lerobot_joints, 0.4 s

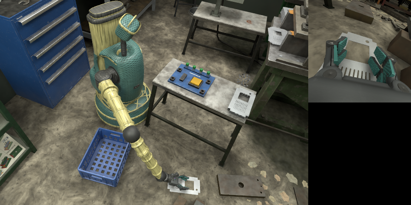R joints 89 16 20 68 112 -41 11, 972 -130 28, 70 61 -38, 66 -75 1, 72. Torso joints 20. Base. Camera 1190 -820 1762, -44 47 -76, 68 73 6
{"j1.pos": 89.0, "j2.pos": 16.2, "j3.pos": 20.2, "j4.pos": 68.3, "j5.pos": 112.3, "j6.pos": -40.9, "j7.pos": 10.6, "grip.pos": 64, "t1.pos": 20.1, "forward.pos": 0.0, "left.pos": 0.0, "turn_left.pos": 0.0}

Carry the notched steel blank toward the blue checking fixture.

{"j1.pos": 89.2, "j2.pos": 16.2, "j3.pos": 20.2, "j4.pos": 68.5, "j5.pos": 112.3, "j6.pos": -40.8, "j7.pos": 10.7, "grip.pos": 64, "t1.pos": 20.0, "forward.pos": 0.0, "left.pos": 0.0, "turn_left.pos": 0.0}
